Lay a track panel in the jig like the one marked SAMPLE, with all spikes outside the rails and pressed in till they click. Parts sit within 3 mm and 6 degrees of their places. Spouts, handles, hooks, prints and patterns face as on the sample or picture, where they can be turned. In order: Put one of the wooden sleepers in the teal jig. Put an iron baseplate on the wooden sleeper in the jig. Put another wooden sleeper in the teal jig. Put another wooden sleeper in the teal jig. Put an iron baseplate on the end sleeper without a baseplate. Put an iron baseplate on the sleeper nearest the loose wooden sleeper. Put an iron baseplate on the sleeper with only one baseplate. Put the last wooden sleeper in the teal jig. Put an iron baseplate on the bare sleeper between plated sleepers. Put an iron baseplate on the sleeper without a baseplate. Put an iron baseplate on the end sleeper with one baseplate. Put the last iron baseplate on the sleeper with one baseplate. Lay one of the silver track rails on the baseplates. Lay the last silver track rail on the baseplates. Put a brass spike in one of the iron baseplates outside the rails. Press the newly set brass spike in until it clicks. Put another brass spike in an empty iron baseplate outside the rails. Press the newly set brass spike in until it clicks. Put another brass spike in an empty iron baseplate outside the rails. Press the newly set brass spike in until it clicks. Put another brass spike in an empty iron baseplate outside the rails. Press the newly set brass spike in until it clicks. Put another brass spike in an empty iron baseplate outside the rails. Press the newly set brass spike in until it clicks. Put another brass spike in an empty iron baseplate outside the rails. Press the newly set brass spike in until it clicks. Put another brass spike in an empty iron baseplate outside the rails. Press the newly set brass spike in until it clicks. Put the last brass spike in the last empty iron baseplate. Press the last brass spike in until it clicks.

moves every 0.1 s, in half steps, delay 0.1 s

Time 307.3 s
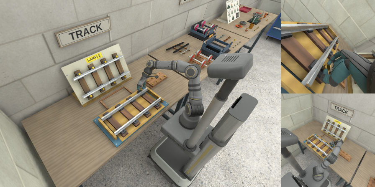C548 R511729466496600496428495431007t515525590i515552592m505538554e593662448

R498512501
R498516501
R499516503
R501516502
R501512502
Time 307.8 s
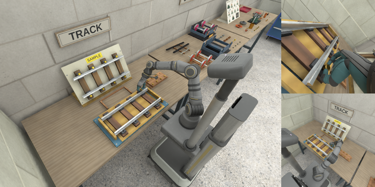C548 R510732467496600496428495431007t515525590i515552592m505538554e592663449

hold
hold
R500500500
R500500500
hold
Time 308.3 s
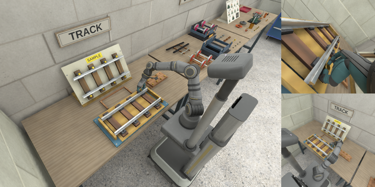C548 R510733467496600496428495431007t515525590i515552592m505538554e592663449

Rt500502500
Rt500501500i500499500
R501502502t500499500i500501500
R501500502i500502500
Rt500498500i500502500
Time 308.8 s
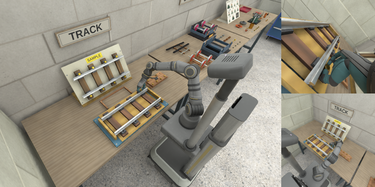C548 R510733467496600496428495431008t515524591i515553592m505538554e592663449

R500496500t500497500i500502500
R500490500t499495500i499506500m500500501
R499484498t499497500m500499504
R495478496i499504499m500499506
R488482486m500499506
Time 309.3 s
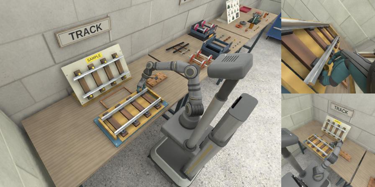C548 R510732467496600496428495431015t515520590i515558592m505537555e592663449

R480488477m500500504
R481498478m500500503
R487506484
R494516494
R499526498
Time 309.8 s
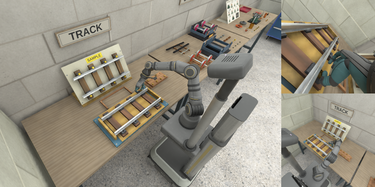C548 R507730463496600496428495431016t514520590i514560591m505536562e591663448

R500528500
R500530500
R498528501t500498502
R497526499
Rt500497504
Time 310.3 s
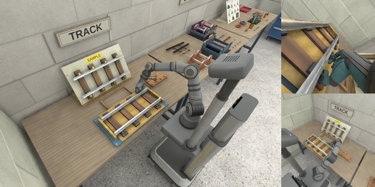C548 R508732463496600497428495431014t514521587i514560591m505536562e591663448

Rt500497505
Rt500496506
hold
R497514499t500495507
R497496499
R499484503t500494507
R504476511496502502500t500494507
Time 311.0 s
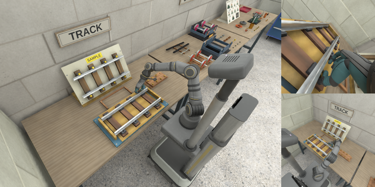C548 R507732463497600498428496431015t514520590i514560591m505536562e590663448

R520476532498506501500
R540484560498512501500t500499501
R557494587500518500500t500503496
R571500607498522501500t500504495
R575502616500524500500
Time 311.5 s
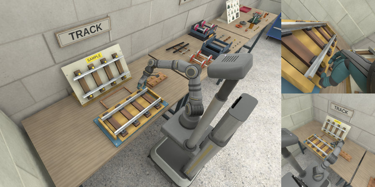C548 R513729472496600497423495436018t514517593i514560591m505536562e593662448

R577502620500524500500
R577504620500524500500
R577504620500524500500
R579506619500526500500
R579508619500526500500
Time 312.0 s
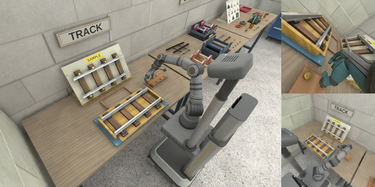C548 R529729496495600497414494450017t514519590i514560591m505536562e599665453

R577512615500524500500
R573516611502524499500
R561522594502520499500
R544528567502516499500
R527526540
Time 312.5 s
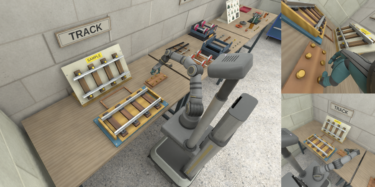C548 R544732519495600498406494465017t514519590i514560591m505536562e603673461

R512518518
R504508507500502500500
hold
hold
R499510498
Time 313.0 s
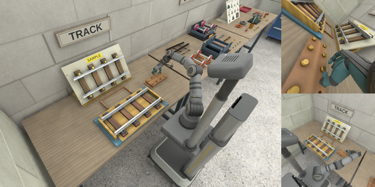C548 R546735522495600498405494468017t514519590i514560591m505536562e603676464

R501520497499502498500
R501524497
R500522500
R499514498
hold
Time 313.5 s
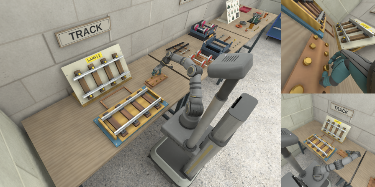C548 R546739522495600498405495469017t514519590i514560591m505536562e604676464

R500502500
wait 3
Rt501504500i501495500
hold
hold
Rt500502500i500496500
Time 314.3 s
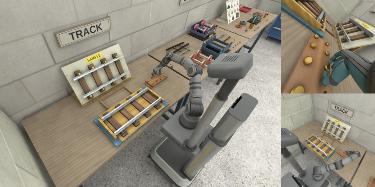C548 R546739522495600498405495469012t514521590i515556591m505536562e604676464

Rt500502500i500496500
Rt500502500i500496500
Rt500503500
Rt500500499i500499499
Rt500502498i500497498m500500498
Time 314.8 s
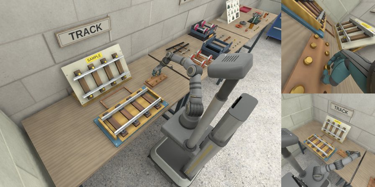C548 R546739522495600498405495469008t514524591i515552592m505536562e604676464

Rm500500497
Rt501504499i501496499
Rm500500497
R500498500m500500497
R500492500t500503499
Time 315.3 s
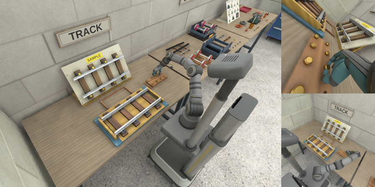C548 R546739522495600498405495469007t515524590i515552591m505536558e604676464

R500482500m500500497
R500470500
R491462489500498500500
R475456471500496500500
R453460444500492500500m500501499
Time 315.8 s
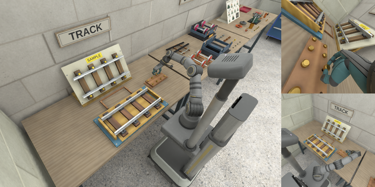C548 R546735521495600498405495468007t515525590i515552592m505536555e603675463

R431468421500490500500
R419478403500488500500
R410484394500486500500
R408490391500486500500
R405494390500486500500
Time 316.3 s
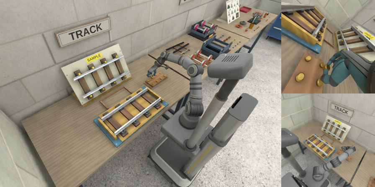C548 R531729504496600498408495461007t515525590i515552592m505537554e600668456

R406496387498488501500
R406496387499488503500
R406498387499488503500
R406498387500488500500
R406498387500488500500
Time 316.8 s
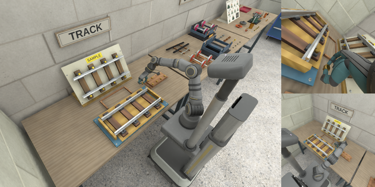C548 R512728481495600498412495453007t515525590i515552592m505537554e594663449

R406496387500488500500
R408496386500488500500
R408496386500488500500
R406498387500486500500
R406498387499486503500
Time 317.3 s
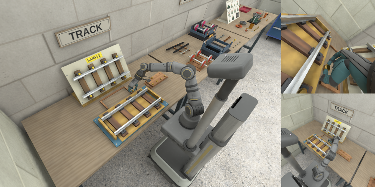C548 R492728458496600497416496446007t515525590i515552592m505537554e585663446

R406498387499488503500
R407496389499488503500
R407496389500488500500
R407496389500488500500
R408498386500488500500
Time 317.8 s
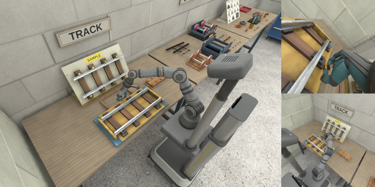C548 R471728433497600497422495438007t515525590i515552592m505537554e568670442

R409498388499488503500
R415498396499488503500
R424498407499490503500
R440500428
R459506450500496500500
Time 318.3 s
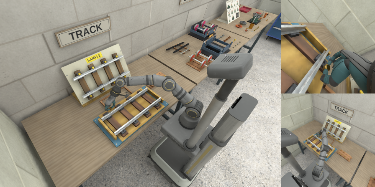C548 R455727414496600496427495432007t515525590i515552592m505537554e554679435

R477508471
hold
R496504497
hold
hold
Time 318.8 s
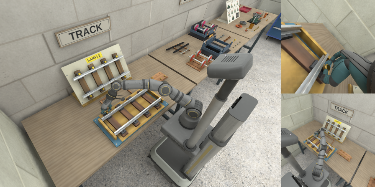C548 R451729409497600496428495431007t515525590i515552592m505537554e548686430

hold
hold
hold
R504496503
hold
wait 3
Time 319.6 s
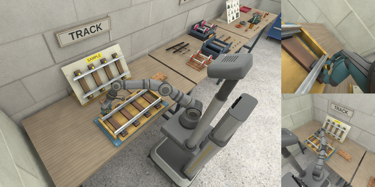C548 R451729409497600496428495431007t515525590i515552592m505537554e548686430

R499500503
R499504503
R497508504
R496508502
R498510501
R500512500
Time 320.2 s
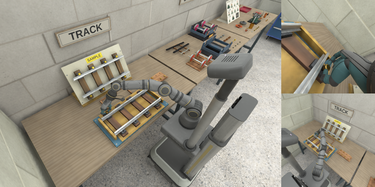C548 R450730409496600496428495431007t515525590i515552592m505537554e547686430

R501514502
R501514502
hold
hold
hold
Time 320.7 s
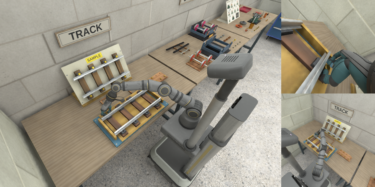C548 R450733409497600496428495431007t515525590i515552592m505537554e547687430

hold
R501500502t500501500i500498499
Rt500499500i500499500
Ri500501500
R502498504t500498500i500502500
R502494504t500498500i500503500
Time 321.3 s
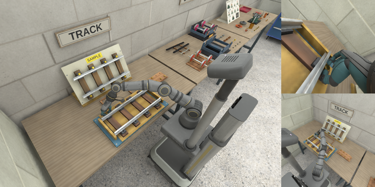C548 R450733409497600496428495431009t515523591i515553592m505537554e547687430

R501490502t500497500i500503500
R502482499t499496500i499505500m500499503
R498478496t499498500m500500505
R491480487m500500505
R484488479m500500505
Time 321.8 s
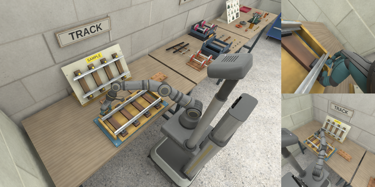C548 R450730409496600496428495431016t514519591i514558592m505537559e546688429

R484498479i500501500
R490508485
R495518496m500500501
R499528498
R501532502
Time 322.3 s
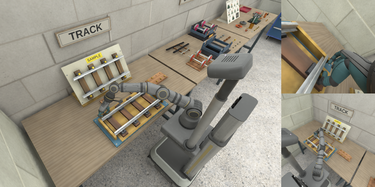C548 R447731406496600496428495431015t514520590i514559592m505537562e544691426

R500538500
R498538501t501498502
R497534499
Rt501496505
Rt501496506
Rt502495507
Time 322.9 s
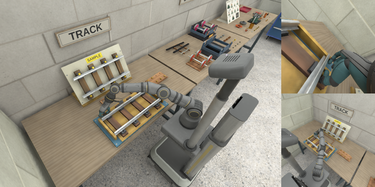C548 R448732406496600497427495431013t513522586i514559592m505537562e544691427

hold
R495520498t502494508
R495498498t502493508
R498484501
R505476509t502493507
R522476531t502494504
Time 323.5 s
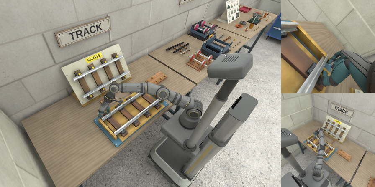C548 R448731406497600497428496431016t514519592i514559592m505537562e544691426

R546482559
R569490583t500502497
R584496598t499504496
R590498606t499504496
R591500607
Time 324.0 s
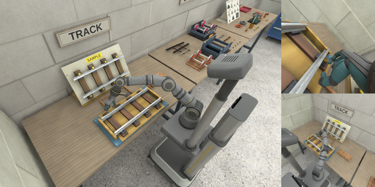C548 R458728419496600496428495431018t515517592i514559592m505537562e553680435

R592500609
R592502609
R592502609
R592502609
R590502610
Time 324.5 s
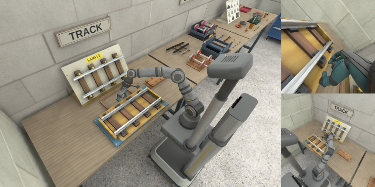C548 R477729441496600496428494431017t514519591i514559592m505537562e569671445

R590500610
R589500608
R591500607
R591502607
R590502610
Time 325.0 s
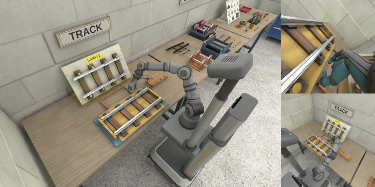C548 R495729463496600496428494431017t514519591i514559592m505537562e582668451

R590502610
R590502610
R589502608
R589502608
R589504608
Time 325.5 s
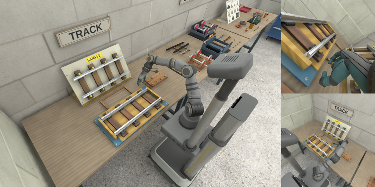C548 R513729485496600496428495431017t514519591i514559592m505537562e590670456

R589506608
R588510607
R586514601
R572520586
R553528562
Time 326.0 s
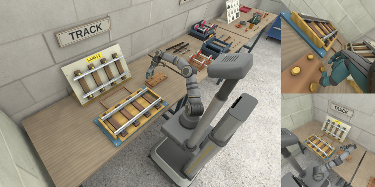C548 R533731508496600496428494431017t514519591i514559592m505537562e594679466

R530526538
R514518517
hold
hold
hold
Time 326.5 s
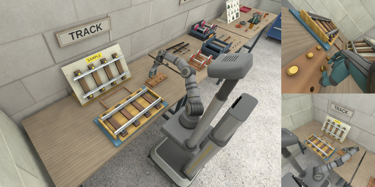C548 R537735513496600496428495431017t514519591i514559592m505537562e595683468

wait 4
R499500498
hold
hold
R500500500
hold
hold
R500510500
R499520498
R500526500
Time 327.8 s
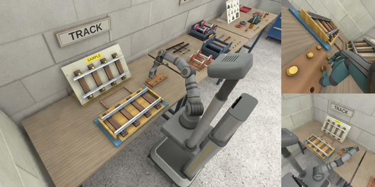C548 R537736513496600496428495431017t514519591i514559592m505537562e595682468

R500522500501500502500
R500514500
hold
hold
hold
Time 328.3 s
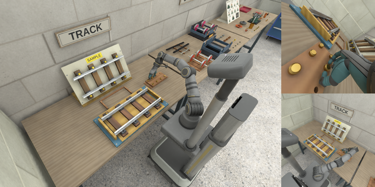C548 R536739512496600497428495431017t514519591i514559592m505537562e595683468

Rt500502500i500497500
Rt500504500i500495500
Ri500495500
Rt500504500i501495500
Ri501495500
Rt500502500i501495500
Ri500499500
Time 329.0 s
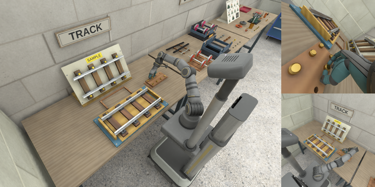C548 R536739512496600497428495431009t515523591i515553592m505537562e595683468

Rt500500499i500498499
Rt500502498i500497498m500500497
hold
Rt501504498i501495498
R501494502m500500497
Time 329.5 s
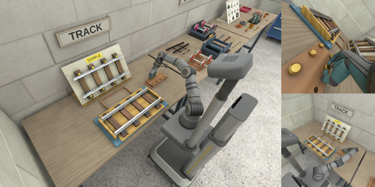C548 R536739512496600497428495431007t514524590i515551592m505537559e595683468

R500488500t500503499
R500478500m500500497
R498468496m500500497
R487464480
R468464458
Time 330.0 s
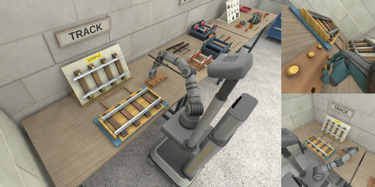C548 R536736512496600497428495431007t515524590i515551592m505537555e595682468

R446470431
R431476412
R421484398e491456464
R417488391
R416492389
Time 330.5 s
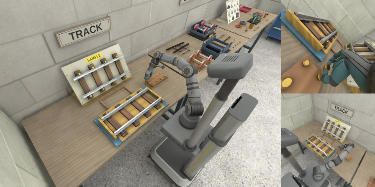C548 R523731495496600497428495431007t515524590i515551592m505537555e594673460

R414492390
R413492388
R413492388
R413494388
R415494387
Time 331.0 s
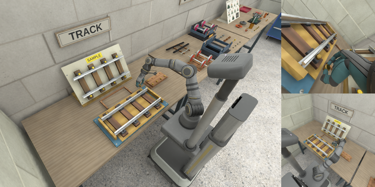C548 R507729475496600497428495431007t515524590i515551592m505537555e590668454

R413494388
R415494387
R414494390
R414494390
R415494392
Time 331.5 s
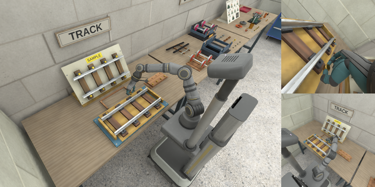C548 R489728452496600497428495431007t515524590i515551592m505537555e581667449

R419494394
R426494404
R438496417498500501500
R456502440
R473506463
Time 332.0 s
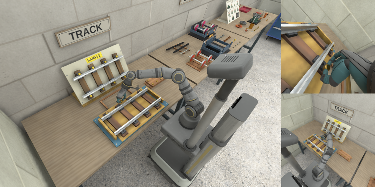C548 R473728432496600497428495431007t515524590i515551592m505537555e569670444

R485508481
R494504494
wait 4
R502498504
hold
R504498503
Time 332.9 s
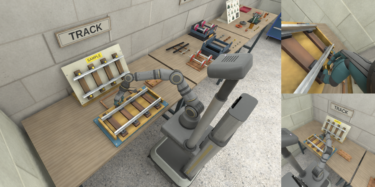C548 R470729428496600496428494431007t515524590i515551592m505537555e566671442

hold
hold
hold
R499502503
R496506502
R495508503
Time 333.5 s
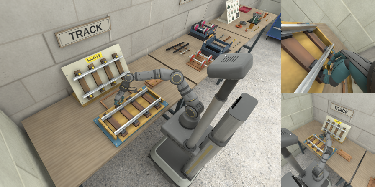C548 R471729428496600496428494431007t515524590i515551592m505537555e566671442

R495510503
R496510502
R499512503
R501514502
R501514502
